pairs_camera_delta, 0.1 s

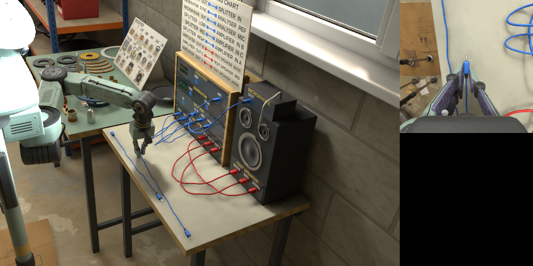R -236 71 1600, -16 72 68, 90 -18 40, 11. Base. Camera 954, 7 -85 -52

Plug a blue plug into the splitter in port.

position x=-12 y=-40 z=+17 rotation rx=-0.6 ry=+3.5 rz=+2.9 grip=-11
